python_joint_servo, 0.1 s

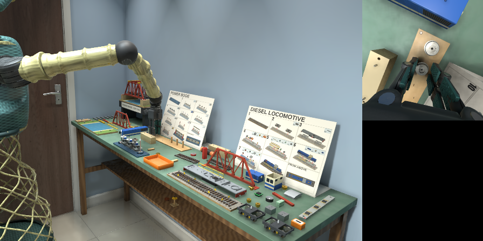R joints 112 50 37 88 109 55 123, 786 -456 34, 0 1 -100, 99 -12 0, 34. Torso joints 676. Base. Camera -559 -1681 529, 78 59 -22, 61 -79 3
arm.servo_j([1.955, 0.866, 0.641, 1.542, 1.897, 0.967, 2.146])
arm.gripper.move(0.034)
torso.move(0.676)
base.move(0.000, 0.000, 0.000)

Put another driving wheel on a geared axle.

arm.servo_j([1.950, 0.865, 0.641, 1.540, 1.896, 0.962, 2.145])
